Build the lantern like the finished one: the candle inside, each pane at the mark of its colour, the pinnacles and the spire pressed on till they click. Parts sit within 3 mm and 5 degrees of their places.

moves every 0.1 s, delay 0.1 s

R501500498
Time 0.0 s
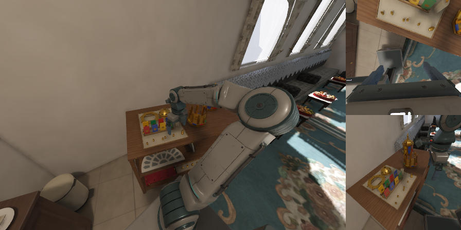C539 R501625371500600500573500568110e552540299

B500500497
R502501499 B502500488
B504500474
B506500460
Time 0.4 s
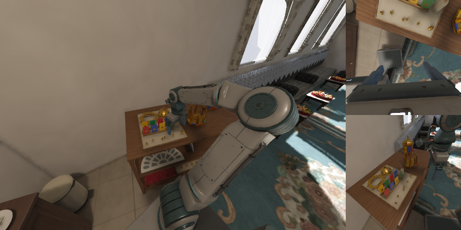C539 R501625371500600500573500568110e552540300

R503501500 B507500449
B508499440
R503501501 B509499431
B511499425
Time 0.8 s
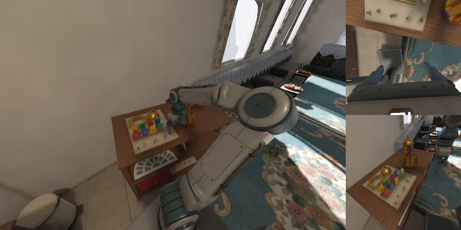C539 R502625372500600500573500568110e553540302

B512499421
B512499418
B511499418
R503501502 B511499418
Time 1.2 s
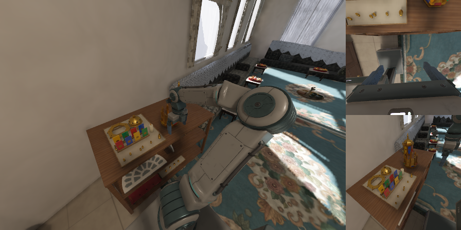C538 R503624376500600501573499568110e555541311

B510499420
B511499428
R502501501 B509499438
B507499449
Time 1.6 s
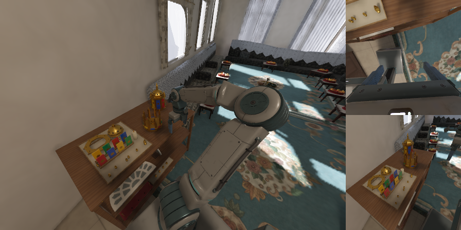C538 R502625379499600500573501568110e552542313

B505499460
B504499471
R490501500 B503499483
R489501500
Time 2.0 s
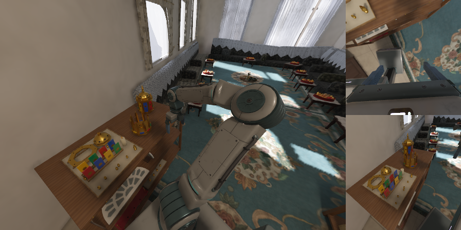C538 R496625378499600500573500568110e542541313

hold
hold
hold
hold
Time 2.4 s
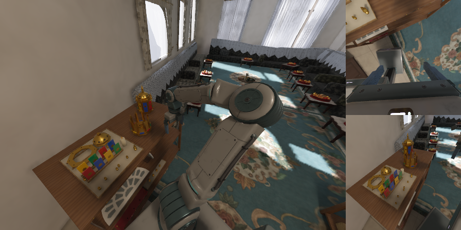C538 R497625378501600500573499568110e547541314

R503502503 B500500499
B500500492
B501500478
B502500460
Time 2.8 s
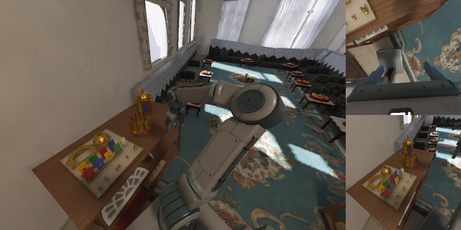C538 R498625378500600500573500568110e548541314

R501502503 B503500444
B503500434
B503500427
B503500426
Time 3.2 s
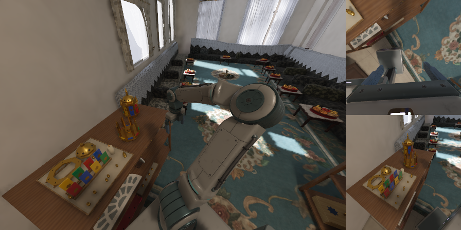C538 R497625378500600500573500568110e543541314

B503500429
B503500437
B502500449
B501500463
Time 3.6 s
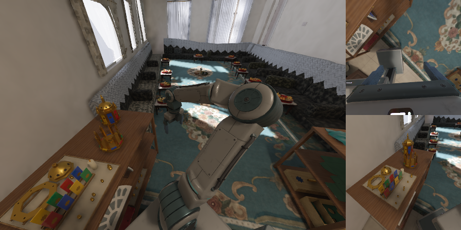C538 R495625377500600500573500568110e543540314

B500500481
R501502502 B501500498
R499502502 B504500513
B509500527
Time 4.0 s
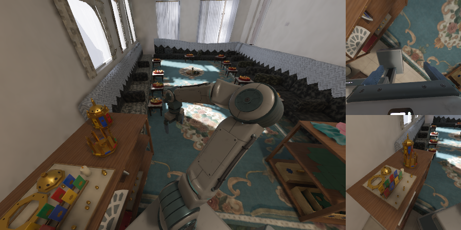C538 R495625377500600500573500568110e542540314

R495502503 B514501540
B518501552
B521501562
R499502502 B524502569
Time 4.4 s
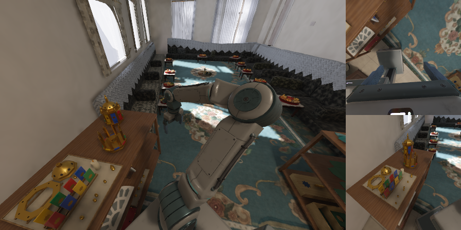C538 R494625377500600500573500568110e542540314

B527502577
B529502582
B529503584
R499502502500499500500 B529503585
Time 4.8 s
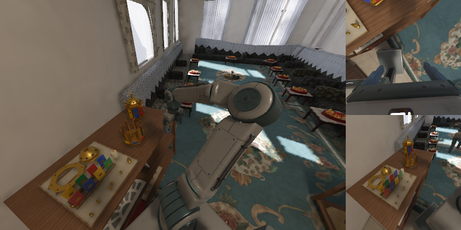C538 R494625377500600500573500568110e542540314

B529503583
B529502579
B526502577
B522502564
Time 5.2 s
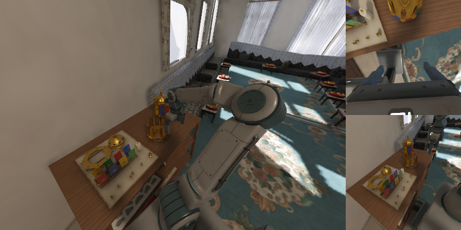C538 R502624379501600501572499569110e556541316

R510503508499501501500 B518502554
B516501542
B511501530
R504501503 B506501516
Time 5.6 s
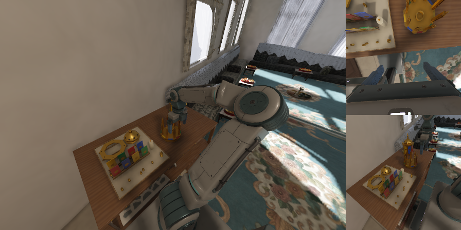C538 R503625379501600500573499568110e555542314

R503502504
hold
hold
hold
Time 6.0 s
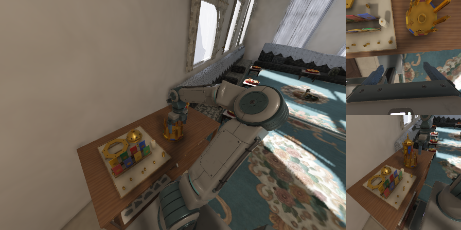C538 R503625379501600500573500568110e555542313

hold
hold
hold
R491505505500500500460 B500500500
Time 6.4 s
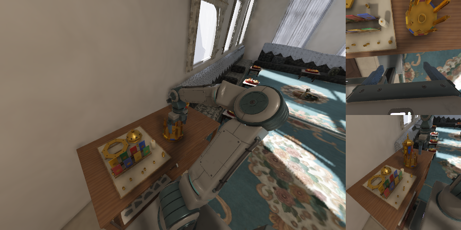C538 R503625379501600500573500568110e555542313

R479508508500500500460
R465514513500500500468
R457519515
R453523516
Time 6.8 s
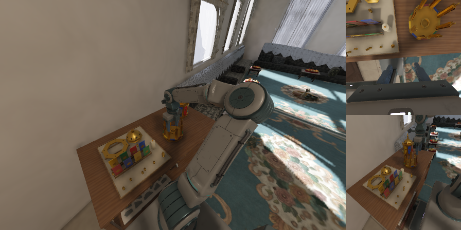C538 R490630382501600500573500568060e548543324

R453524517
R454527516
R456530516
R460535514
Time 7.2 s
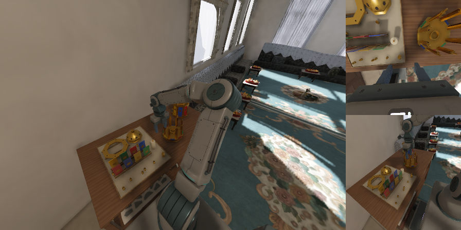C538 R473639388501600499573500568060e540547337

R465539512
R473544509
R482545506
R491538504
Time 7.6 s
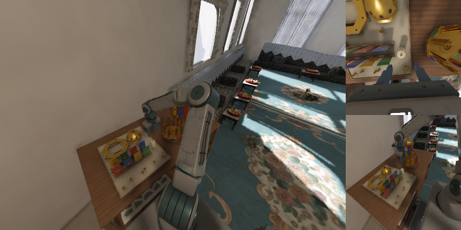C538 R460658392501600499573500568060e528558354

R496527503
R499514502
R501505501500500501500
hold
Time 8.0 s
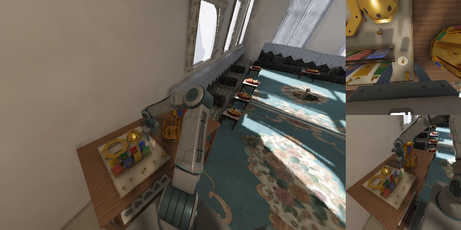C538 R458665392500600500573500568060e527562358

hold
R500501501
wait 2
R501502502
hold
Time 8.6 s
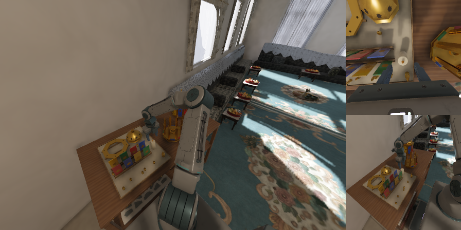C538 R458665392500600500573500568060e527562358

hold
hold
R499511501
R499521500
R499531500
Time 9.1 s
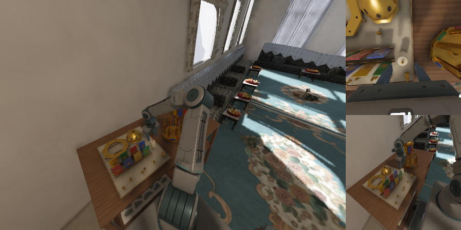C538 R458668392500600500573500568060e526564360

R500534500
R500528501
R500519501
R501510501
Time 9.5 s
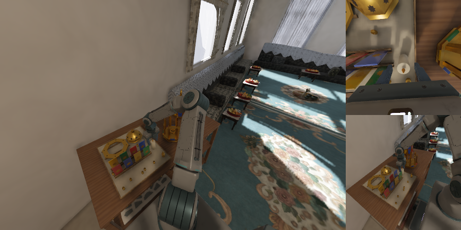C538 R458679392500600500573500568060e525570363

hold
hold
hold
R501501501500500500470
hold
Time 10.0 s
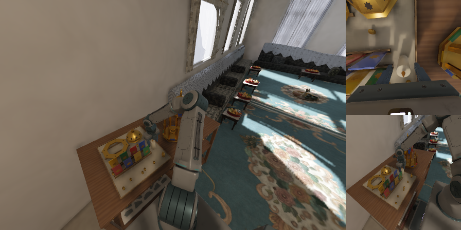C538 R458681392500600500573500568060e524570364

hold
hold
R500494501
R500483502500500500493
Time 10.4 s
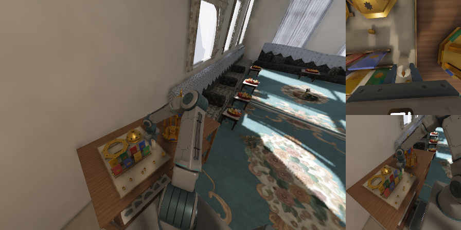C538 R458680392500600500573500568035e525570363

R502469503500500500504
R505457505
R508450508
R511449512
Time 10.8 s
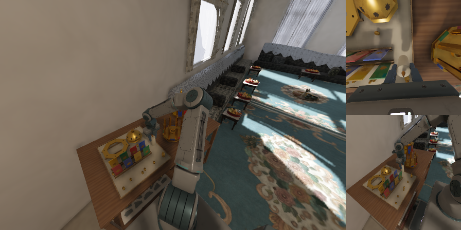C538 R459666393500600500573500568035e527564359

R516452517
R522456521
R527462526
R531469531
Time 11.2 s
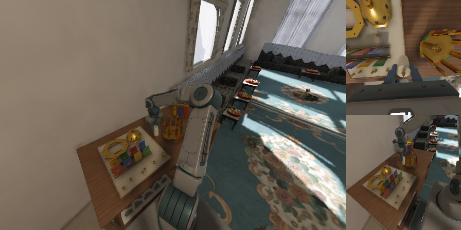C538 R468645401500600500573500568035e534557351

R534476535
R536481537
R538487538
R539494539e500502502
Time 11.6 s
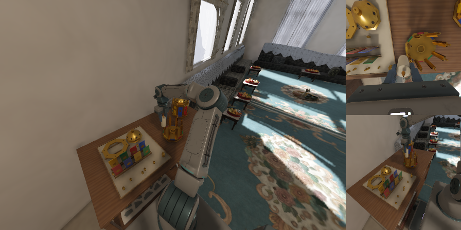C538 R482636416500600500573500568035e539560352

R537507537
R532521533
R524537525
R515547516
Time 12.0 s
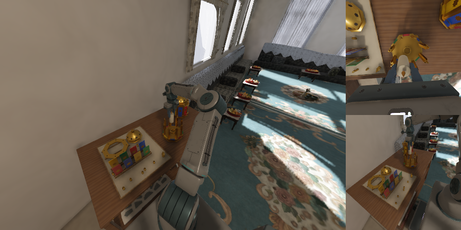C538 R494641427500600499573501568035e541566355

R506551508
R502549503
R500541501
R501529501
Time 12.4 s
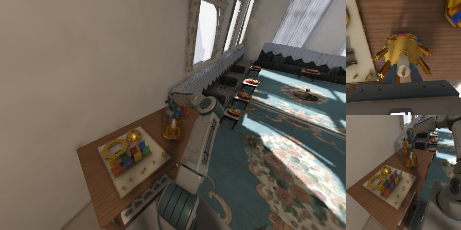C538 R496662430500600500573500568035e543578362

R500516501
R500507501
R500502502
hold
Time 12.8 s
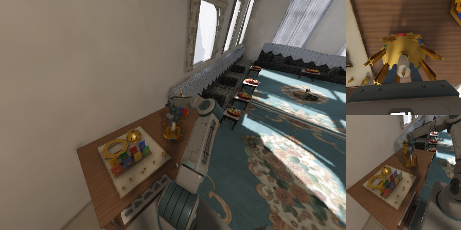C538 R496666430500600500573500568035e543580362

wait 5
R501507503
R501512504
R500514504
R500512502
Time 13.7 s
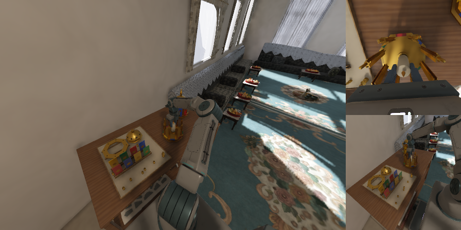C538 R496670431500600500573500568035e543582363

R500511501
R501510502
hold
hold
